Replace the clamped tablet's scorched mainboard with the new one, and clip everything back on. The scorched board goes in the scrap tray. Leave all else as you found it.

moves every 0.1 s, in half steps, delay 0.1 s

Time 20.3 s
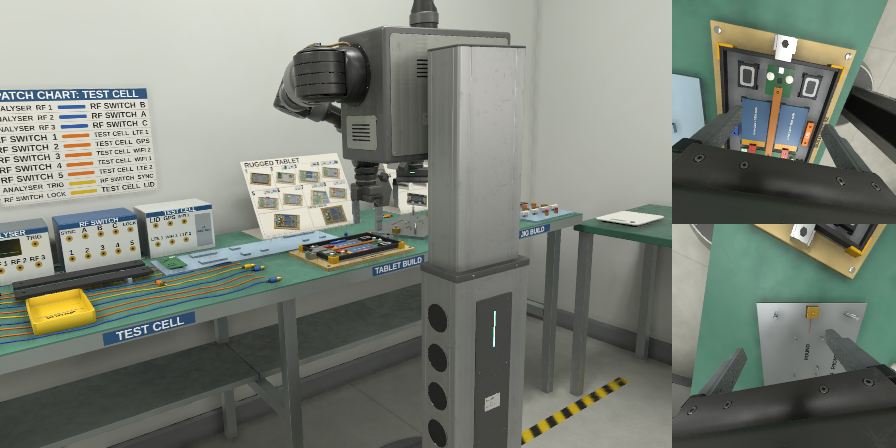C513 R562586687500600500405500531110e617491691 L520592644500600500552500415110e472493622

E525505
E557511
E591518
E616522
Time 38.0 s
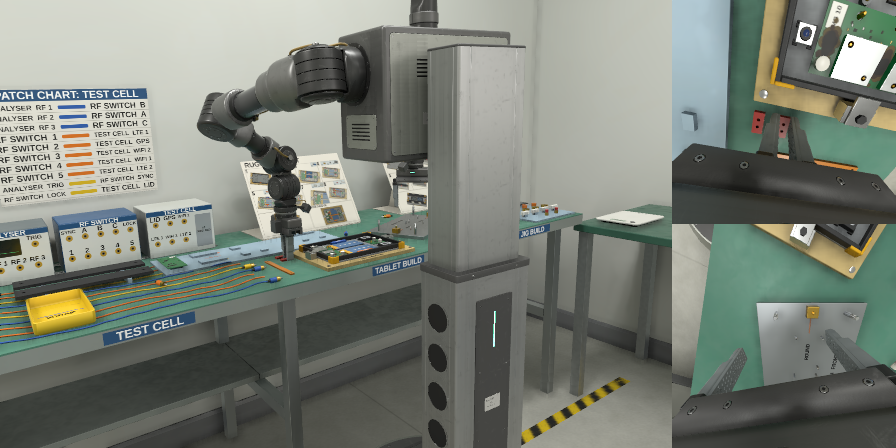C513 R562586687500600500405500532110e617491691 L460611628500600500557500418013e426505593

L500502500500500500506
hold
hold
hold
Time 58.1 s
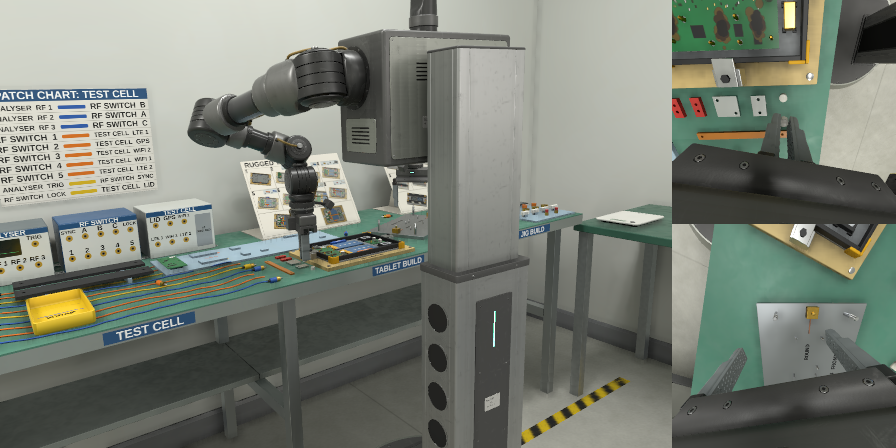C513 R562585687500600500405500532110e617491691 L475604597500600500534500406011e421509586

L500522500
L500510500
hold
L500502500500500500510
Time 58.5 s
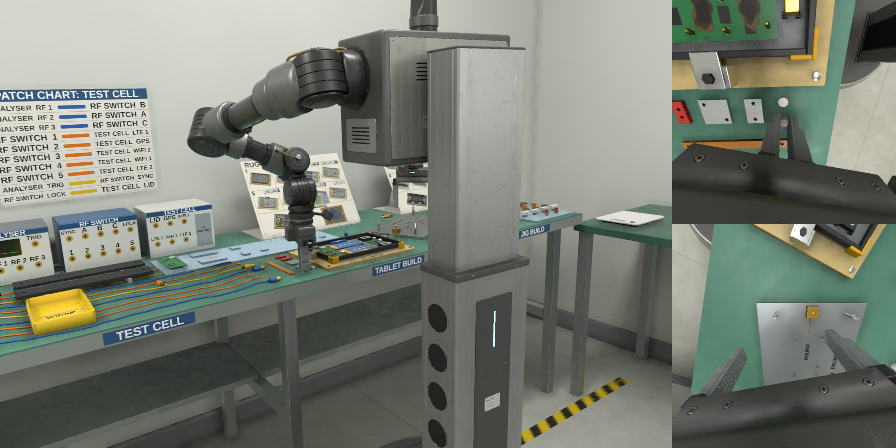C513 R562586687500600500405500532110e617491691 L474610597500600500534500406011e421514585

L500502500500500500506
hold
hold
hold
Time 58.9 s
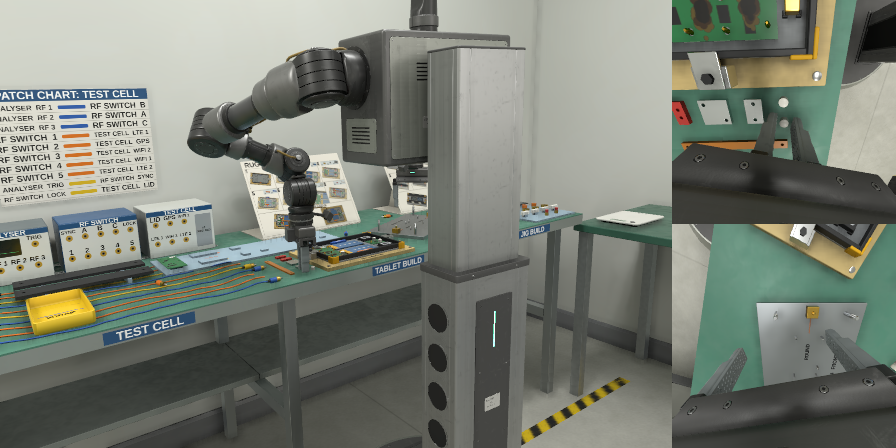C513 R562586687500600500405500532110e617491691 L474611597500600500534500406018e421514584

hold
hold
hold
L500482500500502500500e499480509
L502462501500506500500
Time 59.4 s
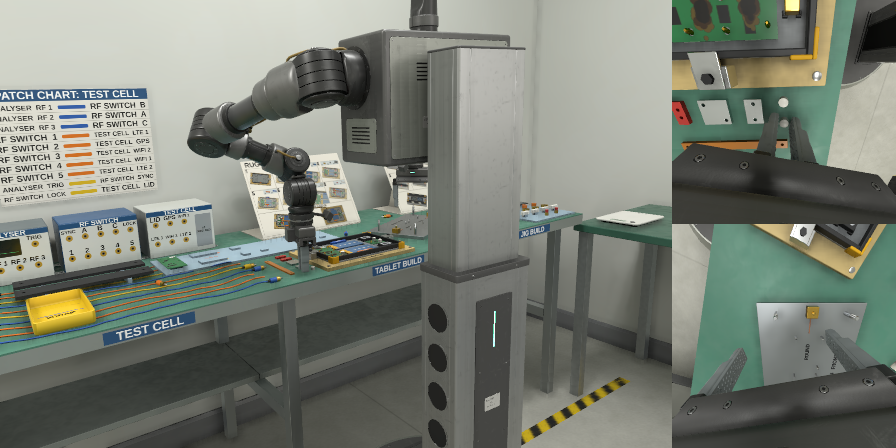C513 R562586687500600500405500532110e617491691 L474610597500600500534500406017e421514584

L511442509500528500500
L524436519500550500500
L546450535500564500500
L566470552500572500500
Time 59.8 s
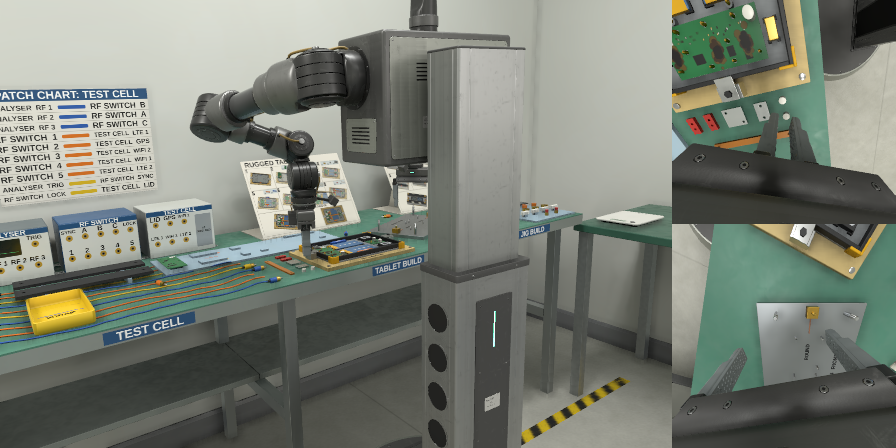C513 R562586687500600500405500532110e617491691 L478598600500600500509500400017e422505590

L578486564499578502500
L580498568500578500500
L576510563500574500500e578500560
L563522550500566500500e572508547
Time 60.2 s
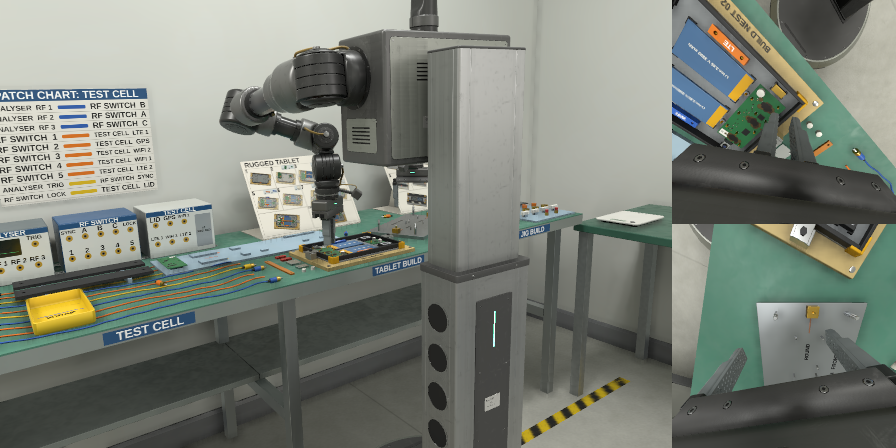C513 R562586687500600500405500532110e617491691 L494596613500600500454500411017e437502605

L538530530500546500500e545516525
L514532511500526500500
L501520503501512498500
hold
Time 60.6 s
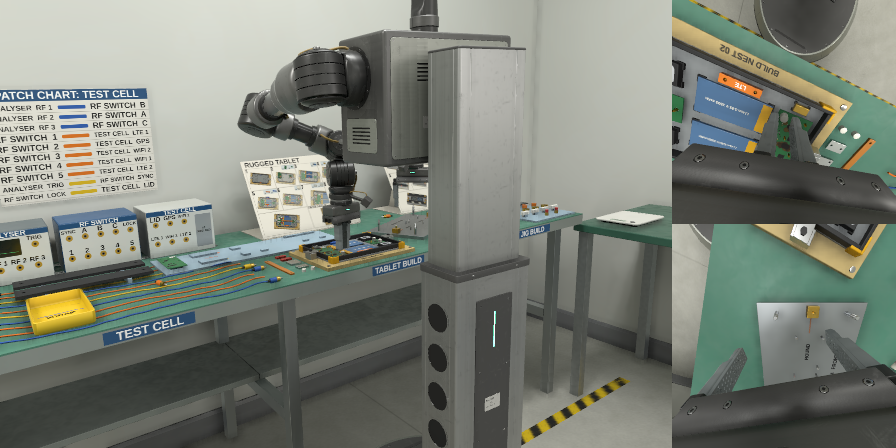C513 R562586687500600500405500532110e617491691 L501602619500600499430499429017e448505611

hold
L501500498
hold
hold
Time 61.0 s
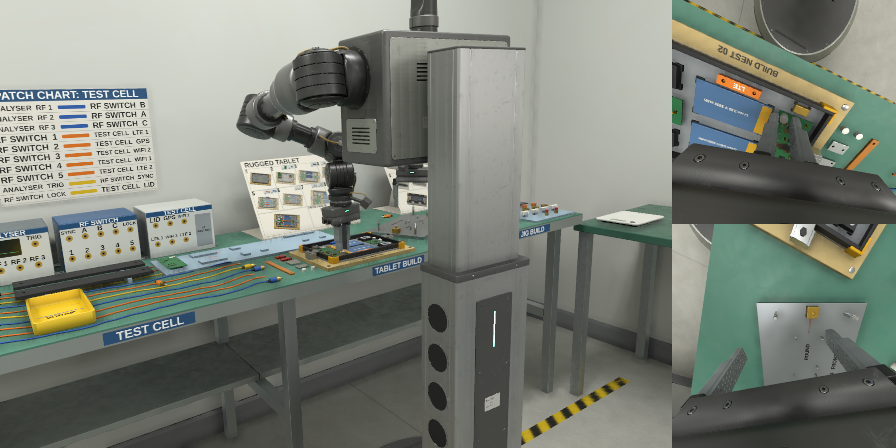C513 R562586687500600500405500532110e617491691 L501603619500600500429500429017e448506611

L500506500
L500512500
L500512500
L500510500
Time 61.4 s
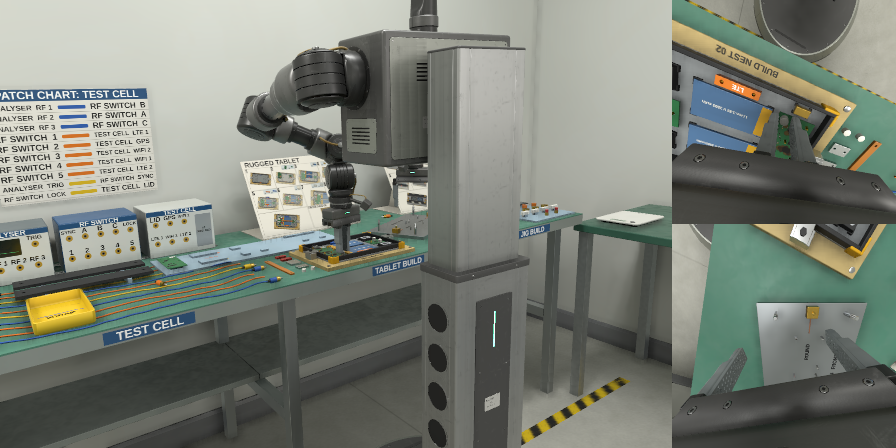C513 R562586687500600500405500532110e617491691 L501604619500600500429500429017e448507611

hold
hold
L500500500500500500483
hold
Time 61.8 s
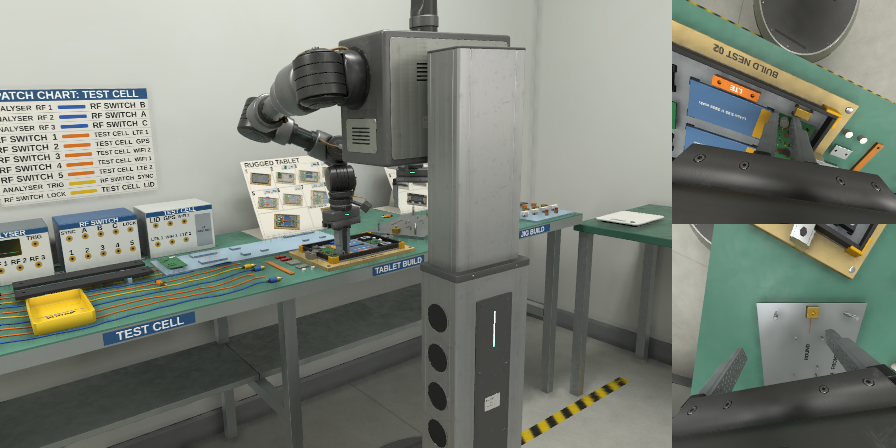C513 R562586687500600500405500532110e617491691 L501605619500600500429500429017e448508611

hold
hold
hold
hold
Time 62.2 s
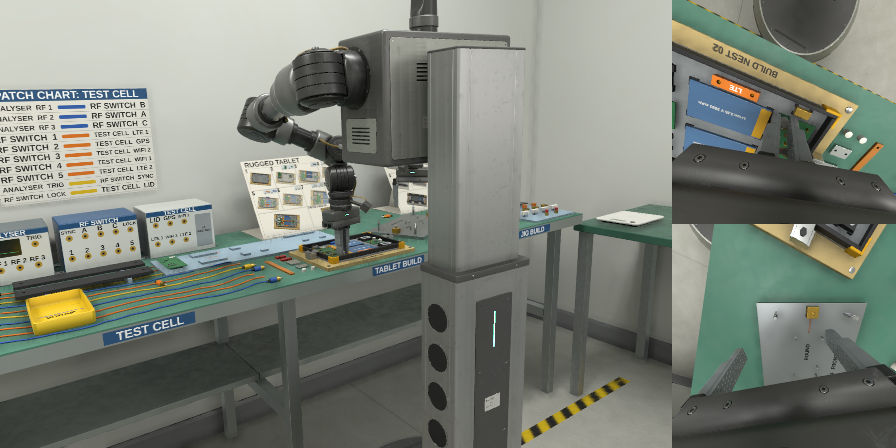C513 R562586687500600500405500532110e617491691 L501605619500600500429500429011e448508611

L500482500500498500500
L498464496500494500500
L485456479500486500500
L470464456500476500500
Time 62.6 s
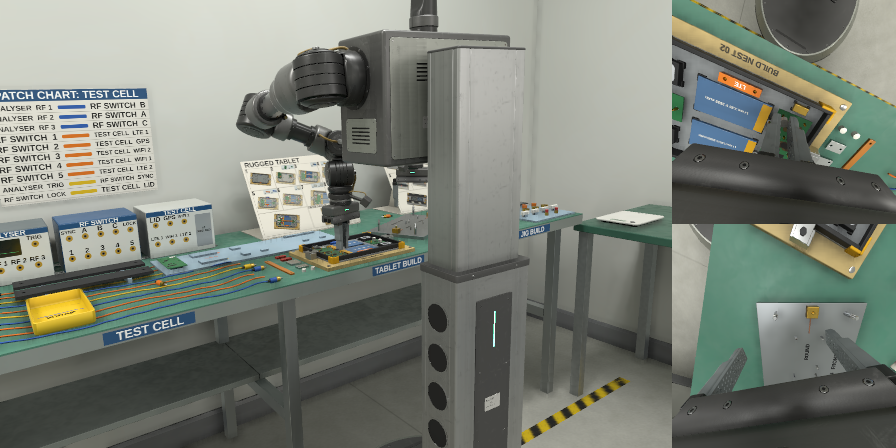C513 R562586687500600500405500532110e617491691 L501600618500600500432500427011e447505611

L456478433500470500500
L444492419500466500500
L443504413500466500500
L447514418500466500500
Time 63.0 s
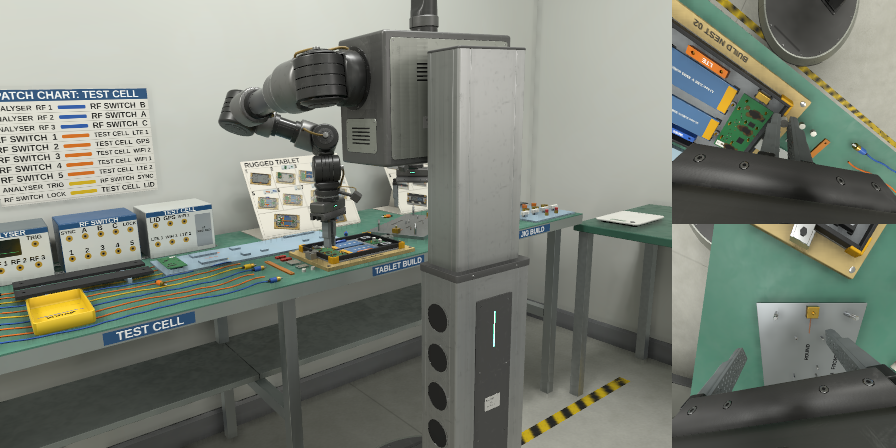C513 R562586687500600500405500532110e617491691 L491596604500600500450501413011e437503605

L459538437499468502500
L473558460499472502500
L486560480500480500500e488548469
L494548494500488500500
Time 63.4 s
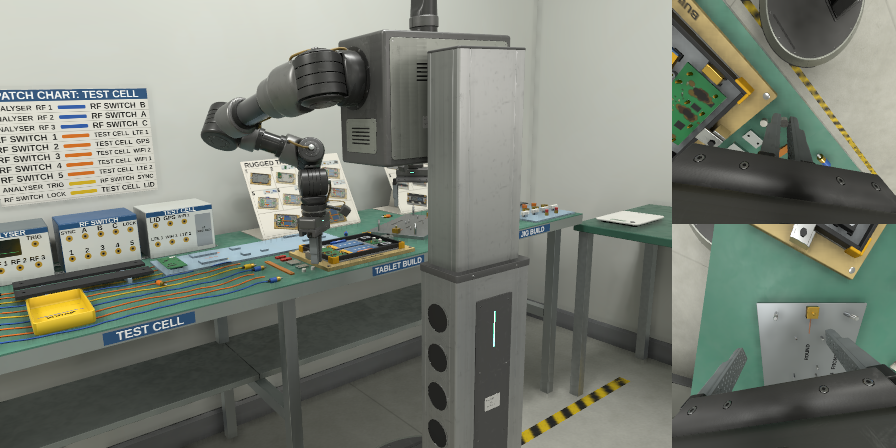C513 R562586687500600500405500532110e617491691 L483605592500600500470500405011e428511594

L500530500500494500500
L502512501
hold
L500502500500500500510
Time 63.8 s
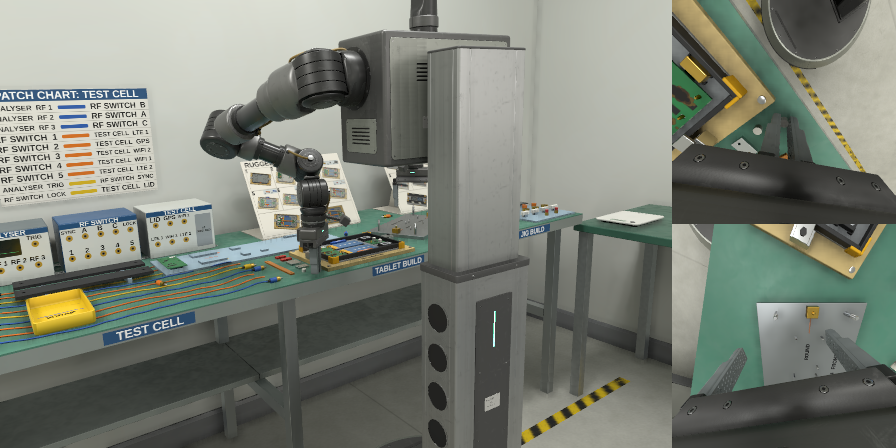C513 R562586687500600500405500532110e617491691 L483611592500600500474500403011e427516591

L500502500500500500506
hold
hold
hold
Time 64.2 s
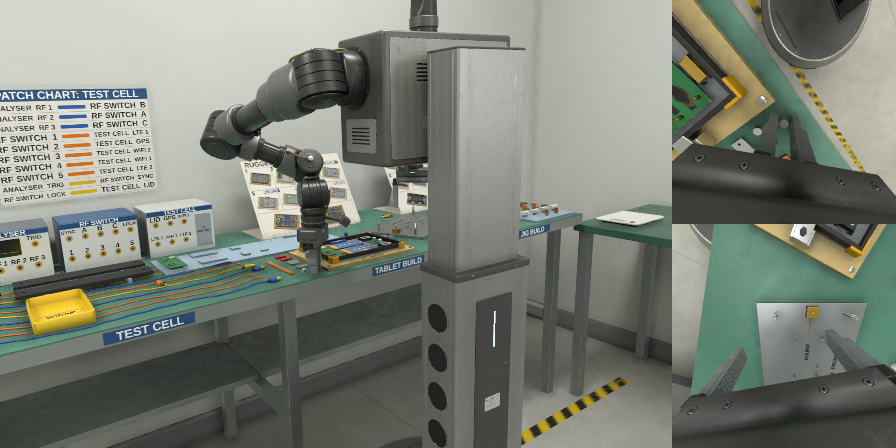C513 R562586687500600500405500532110e617491691 L483611592500600500474500403017e427516591

hold
R492500486500496500460 L500482500
R482502468500490500460 L499464502500494500500
R468502445500484500460e450486505 L495450509500468500500
R458502427500480500460e430484504 L489446514500438500520
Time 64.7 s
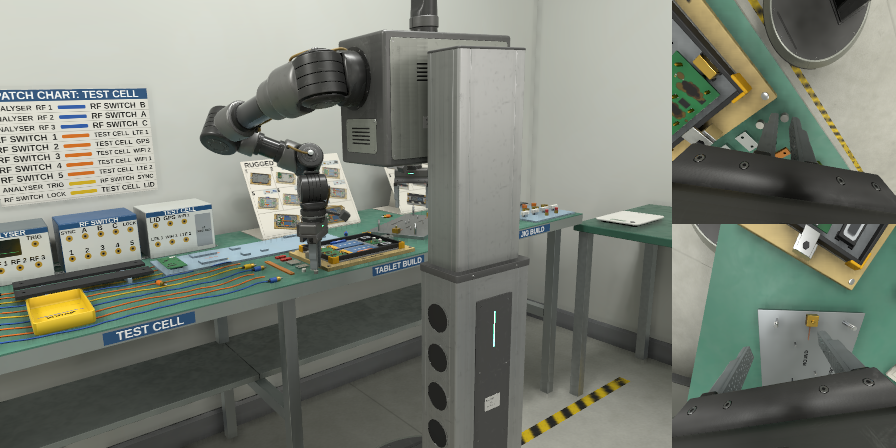C513 R559586683500600500404500527083e615492692 L483606592500600500478500402017e427513592

R449502415500476500461 L480452530500418500500
R448504409500474500500 L471466541500410500500
R446504408500474500500 L467482550500408500500
R446504408500474500500 L466494556500406500500e481480486
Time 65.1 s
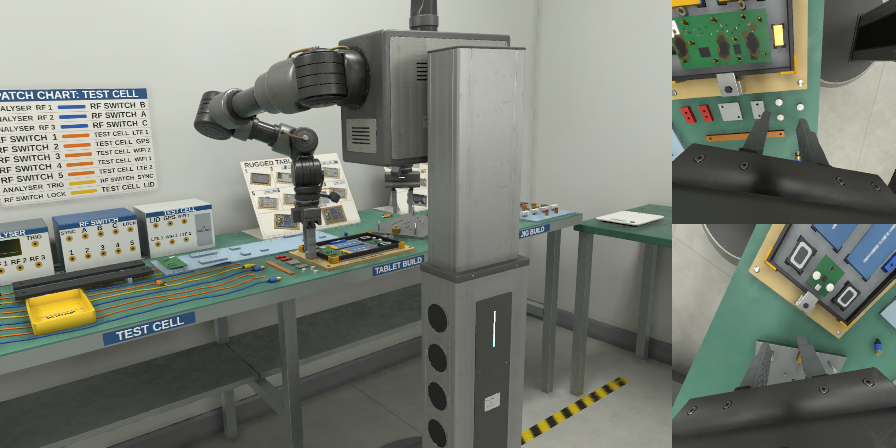C513 R549587665500600501400500509037e599491692 L478597599500600500537500407037e424504592

R444504407498472499500e387498478 L465498558500406500500e487484490
R446504408498474499500e385490470 L464500555500408500500
R445504410500474500500e386496461 L465500554500408500500
R444504412500474500500e391506452 L468500556502408501500
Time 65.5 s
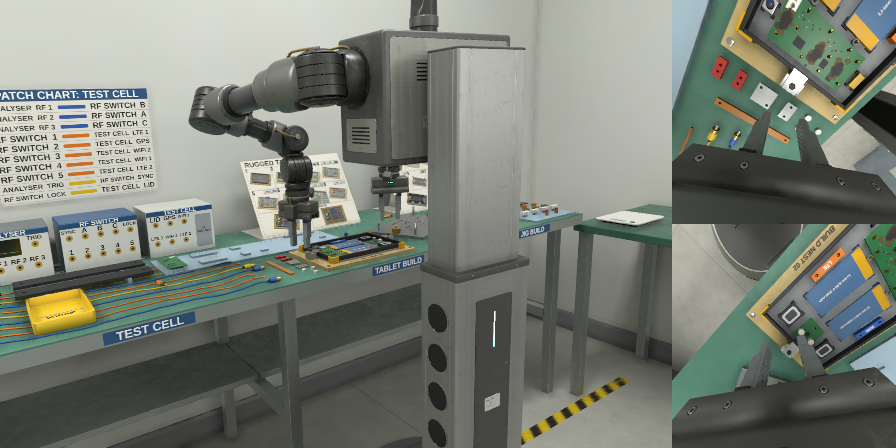C513 R537588645500600500401500490037e575491687 L470597612500600499588500453037e421500590

R439506416500474500500 L475500560502410501500
R434508420500472500500 L481500561502408501500
R426508425499472502500 L495500562500408500500
R421510430499474502500 L508500564500412500500
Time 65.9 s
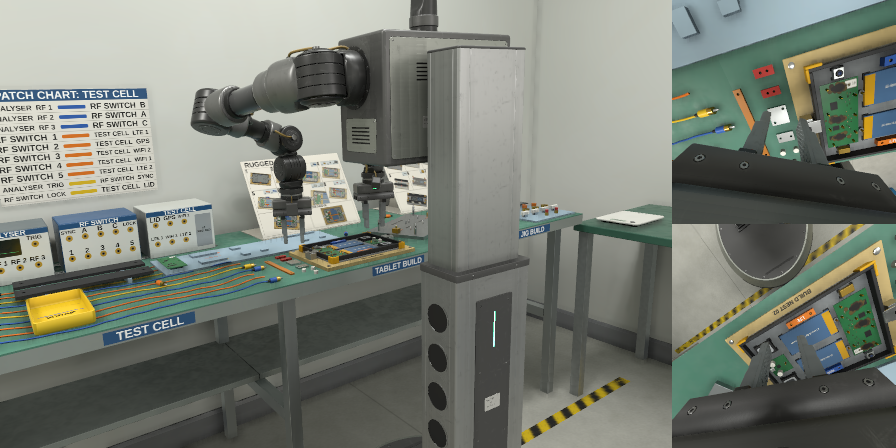C513 R523589628500600501405501470037e553493676 L465597624500600500598500519037e422501590

R417516440500474500500 L531500561500436500500
R416522446500474500500 L548500560502462501500
R429536459499476502500 L557506553502484501500
R444548468499478502500 L555514548
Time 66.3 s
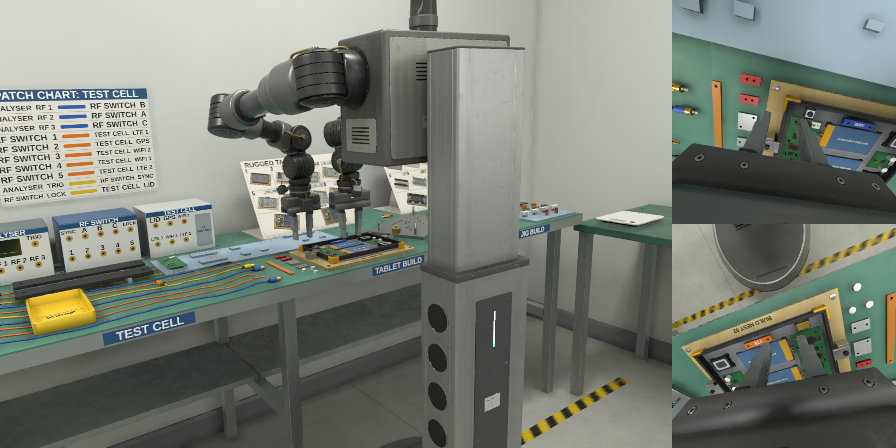C513 R505593615501600500412501452037e536497662 L473597637501600500582500557037e430504598

R470548484500484500500 L535524531
R489538495500490500500e497534486 L513528513
R500520500 L502520501
R500506500501498503500
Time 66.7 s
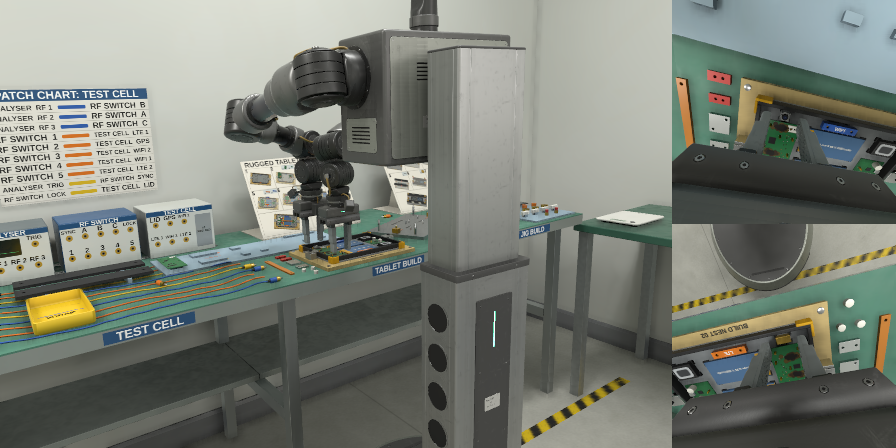C513 R500602612501600500418501443037e531504655 L479602642500600500582500557037e439508604

hold
R502500501
R502502501 L500500500
R500512500 L500508500
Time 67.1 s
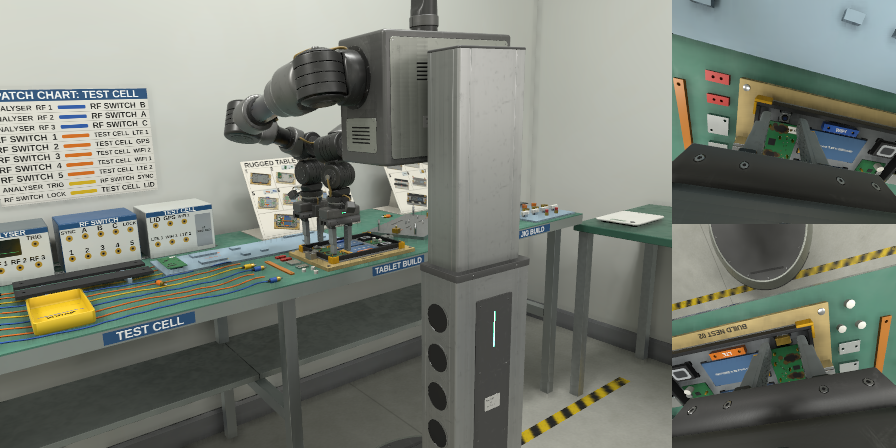C513 R500602612500600500418500443037e532505655 L479602642500600500582500557037e439508604

R501520498 L500518500
R501522498 L500520500
R500518500 L500516500
R500510500 L502510501
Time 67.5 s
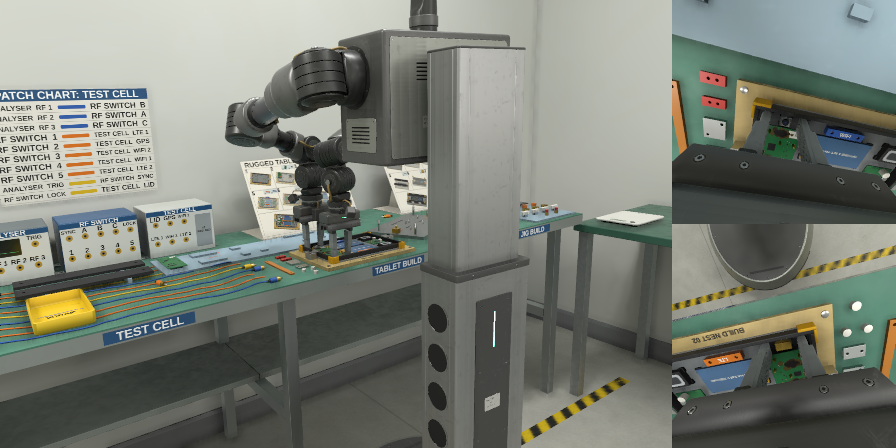C513 R500606612500600500418500443037e532507654 L479606642500600500582500557037e440510604

R500504500 L503504499
R498500503 L502500497
R497500505 L503500495
L503500495
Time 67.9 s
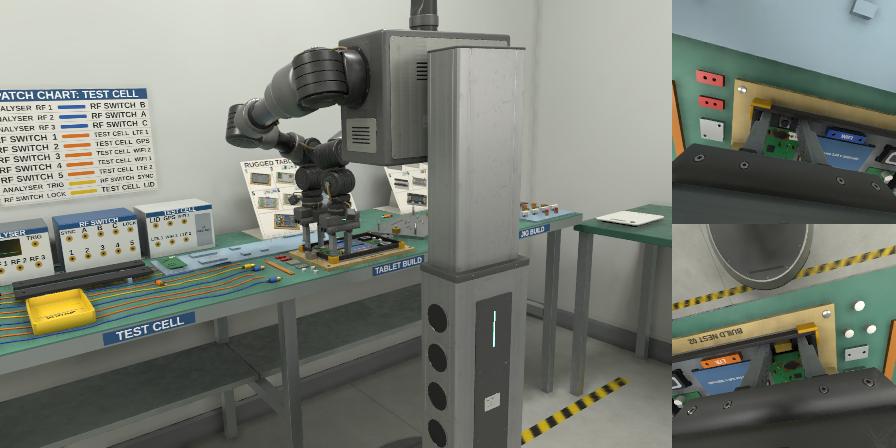C513 R500607612500600500418500443037e532508654 L479607642500600500582500557037e440511604

R498500503500500500500
hold
hold
R498496503 L502496497
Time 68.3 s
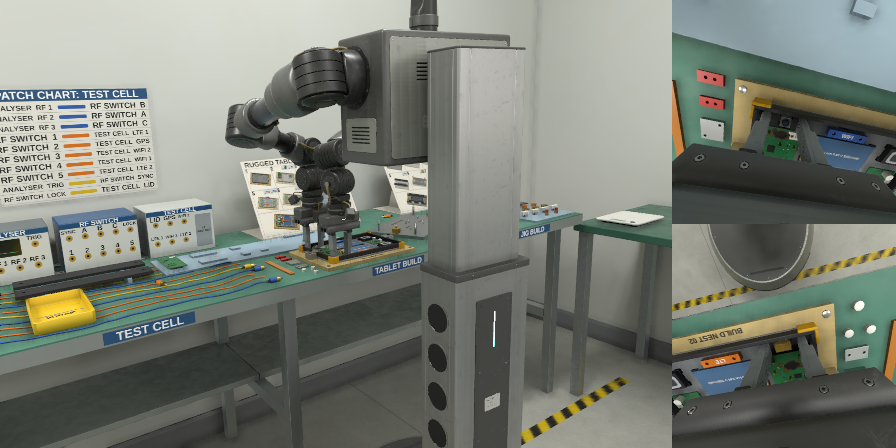C513 R500607612500600500418500443037e532508654 L479607642500600501582500557037e440511604

R498492503 L502494497
R498490503 L502490497
R498488503 L502488497
R498488503 L502488497
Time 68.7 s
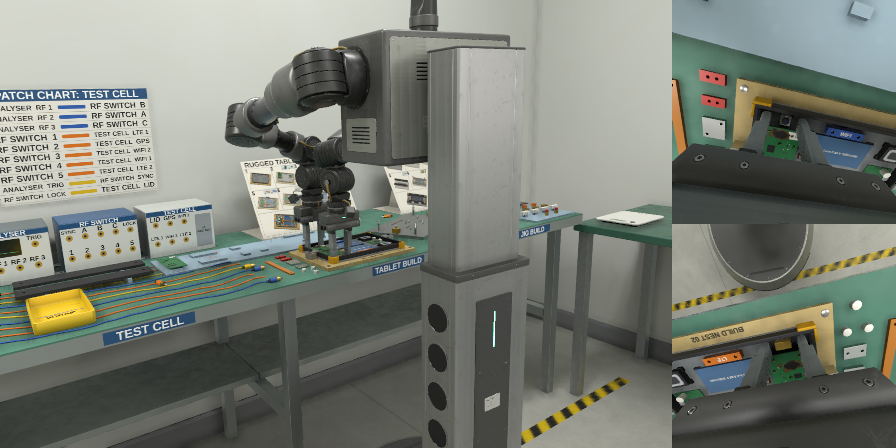C513 R500606612500600500418500443037e532508655 L479605642500600501582500557037e439511604

R498490503 L504490498
R501494505 L505494499
R503496507 L509498501
R504500509 L511502502
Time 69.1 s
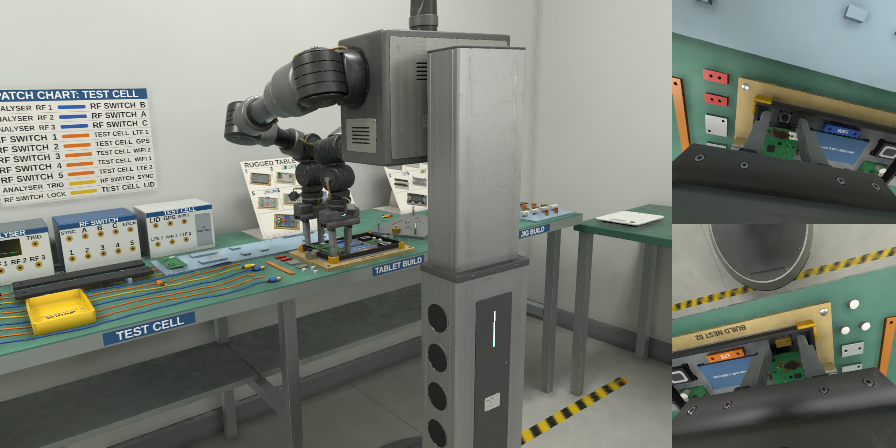C513 R500604612500600500418500443037e532506655 L479603642500600501582500557037e439509604

R504502509 L511504502
R503504507 L507506500
R500506504 L504506498
R500504500 L500504500
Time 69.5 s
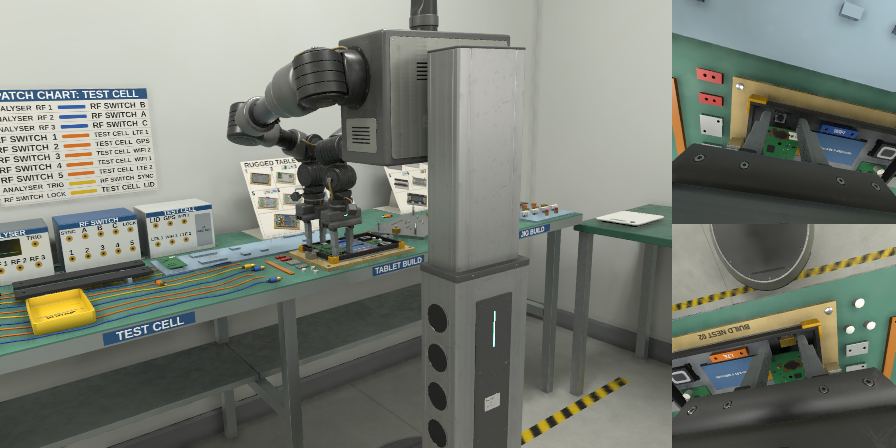C513 R501605613500600499418500443037e533506656 L481604643500600501582500557037e441510605

R502502497 L498502503e502494504
L498500503
hold
hold
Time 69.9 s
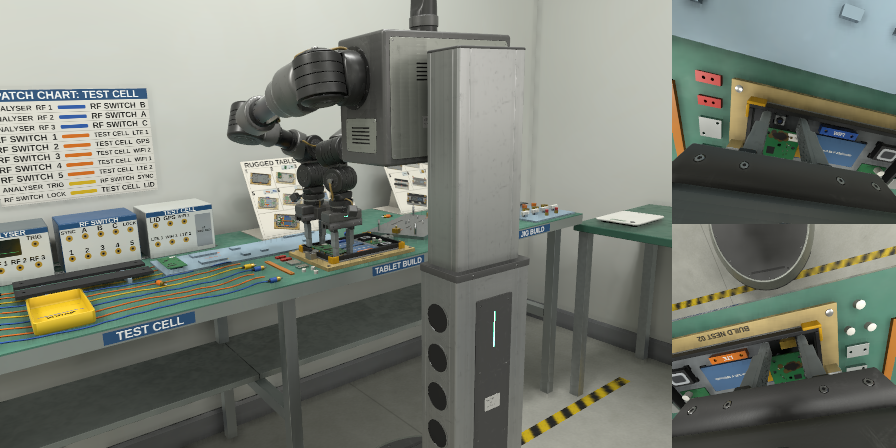C513 R501605613500600500418500443037e533507656 L480605644500600500582500557037e441509606

hold
R501484498 L502488497499500502524
R504468500 L506476490
R525468506 L520478475500500500500e495482501
R550476510 L534488455e496480502
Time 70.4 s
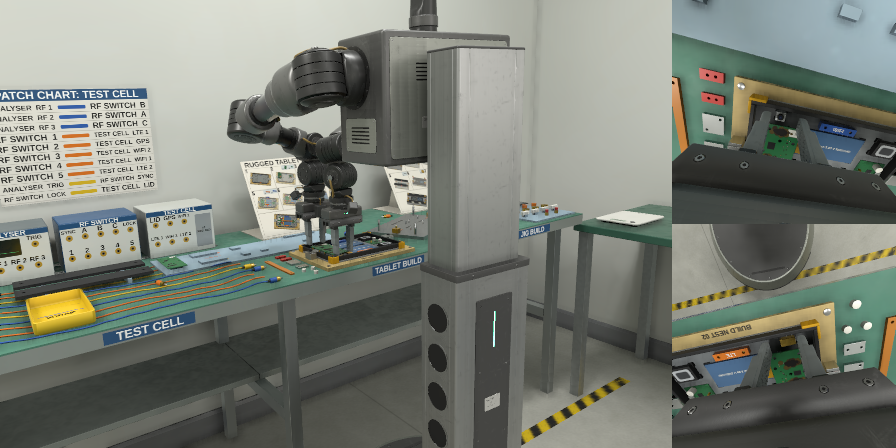C513 R502602613500600500418500443037e533505657 L481602643500600500582500557042e441508606

R576488514 L542494443e499490502
R595496518 L543498442e502502501
R596502519 L543500442e509504505
R586502517 L541502445e518494513
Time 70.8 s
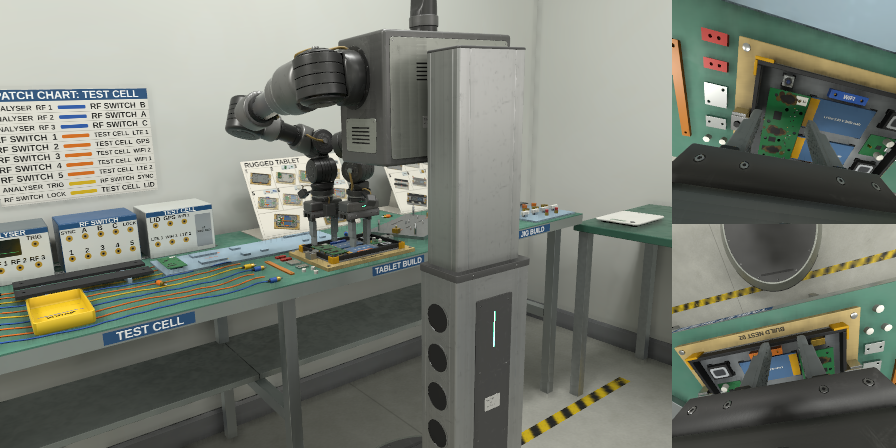C513 R517599616500600500418500443037e540503665 L489601632500600500582500557061e440506606

R567502513 L531506458e516494512
R545500507 L521512473e510504506
R521500504 L509510485
L503504495
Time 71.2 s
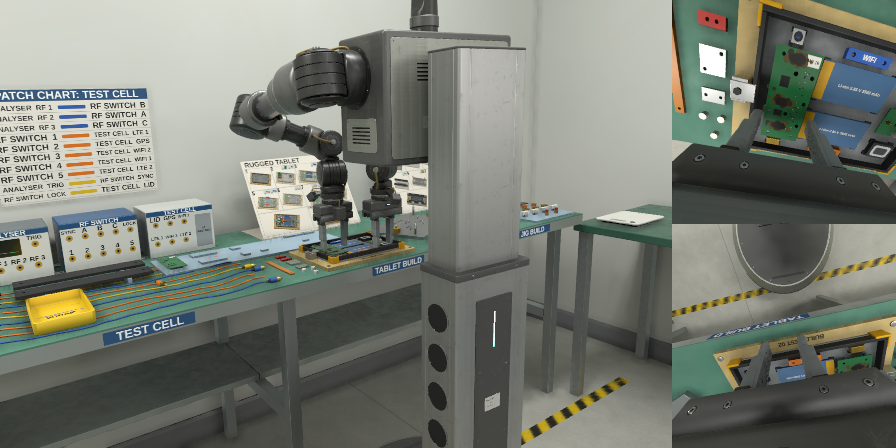C513 R531599618499600500418499443037e547504671 L495602623499600500582500557061e443506608

R500500500
hold
hold
L500504500
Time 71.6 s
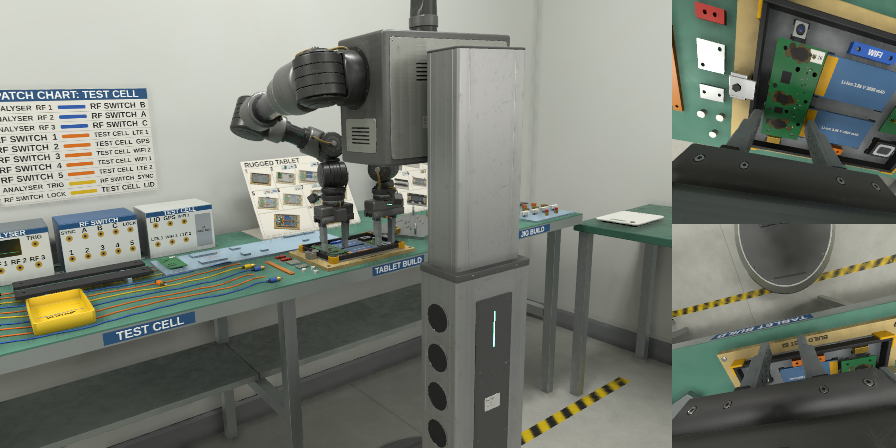C513 R532599619500600500418500443037e548504671 L496602622500600500582500557061e444506608

L498508499
L498510499
L500508500
hold
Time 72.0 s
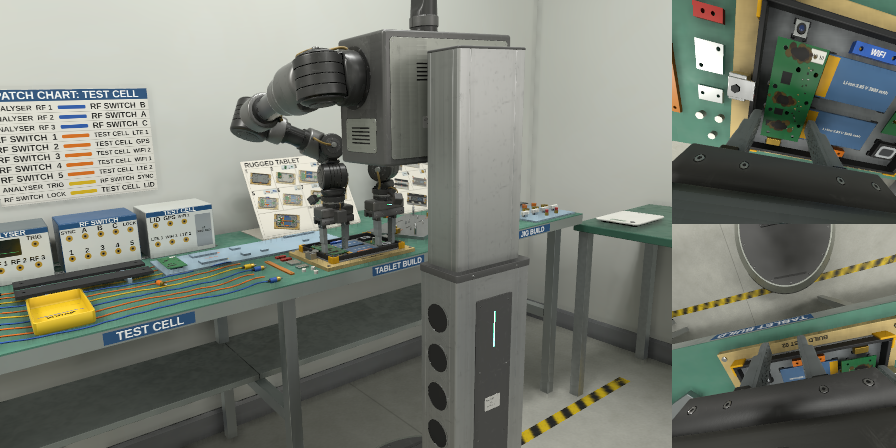C513 R532599619500600500418500443037e548504671 L495604622500600500582500557061e444507608

hold
L500500500500500500460
L500500500500500500460
L500500500500500500460
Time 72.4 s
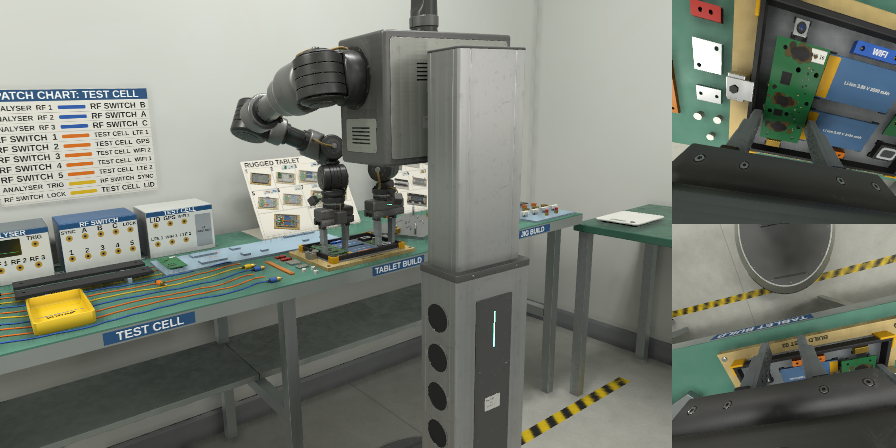C513 R532599619500600500418500443037e548504671 L496604622500600500582500557057e444508608

L500500500500500500490
L500500500500500500490
L500500500500500500490
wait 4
L500482500
L497464498
L477456484
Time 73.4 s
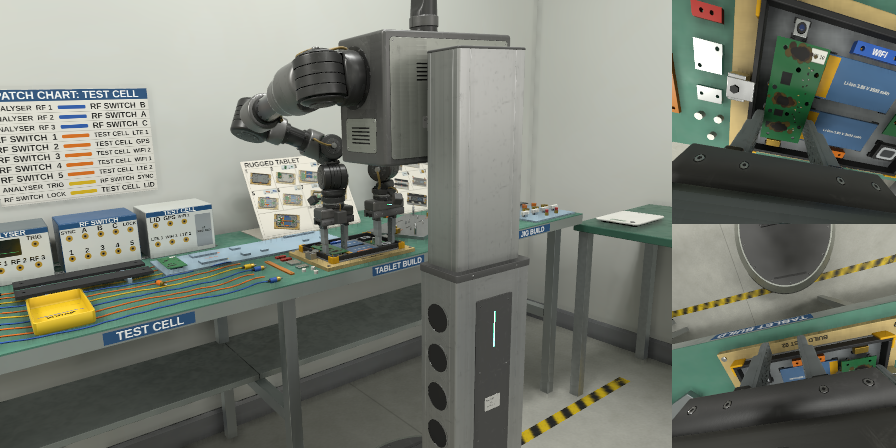C513 R532599619500600500418500443037e548504671 L496603622500600500582500557055e444507608

L455456466
L432472449
L417488440
L410500436e418488424
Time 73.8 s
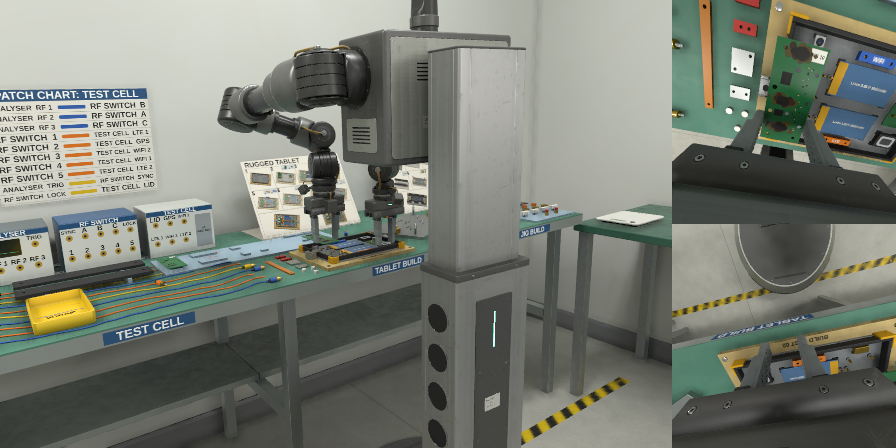C513 R532599619500600500418500443037e548504671 L487595616500600500582500557055e434500602

L410500436e420486416
L411498434e422488405
L413498435e429492398
L413500435e435490392
